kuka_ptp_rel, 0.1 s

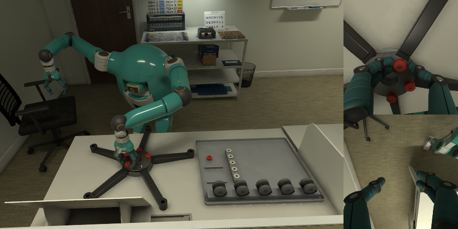R joints 114 138 -85 130 108 -88 -94, 284 -472 193, 1 0 -100, -35 94 0, 67, tips 0 -43 145, 12 41 147, -12 42 147. L joints 109 52 -82 80 -87 80 -34, 595 143 61, 1 -1 -100, 7 -100 1, 32, tips 0 25 145, 12 -24 146, -12 -24 147. Torso joints 377. Base. Camera 1268 613 872, -78 -27 -56, -31 95 -3

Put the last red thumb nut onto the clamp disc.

L: PTP_REL {A1 -0.09, A2 0.11, A3 0.11, A4 0.15, A5 -0.04, A6 -0.04, A7 11.02}
L: GRIP(32.0)
